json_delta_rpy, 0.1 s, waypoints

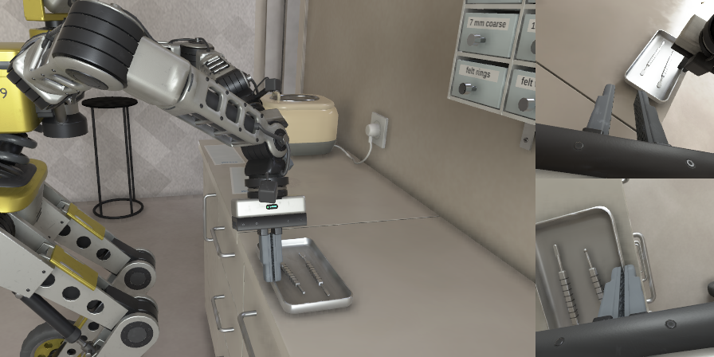R 389 -460 24, 0 -35 -94, -100 0 0, 3. L 456 -251 132, 33 -72 -61, -91 -41 0, 24. Camera 211 -1076 415, 24 91 -34, 97 -25 4

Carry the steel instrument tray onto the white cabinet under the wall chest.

{"right": {"position": {"x": 0.2, "y": 0.1, "z": -1.0}, "rotation": {"roll": 0.0, "pitch": 0.0, "yaw": -0.1}, "grip": 0.22}, "left": {"position": {"x": 0.2, "y": -0.5, "z": -1.3}, "rotation": {"roll": 0.2, "pitch": 0.0, "yaw": 0.3}}}
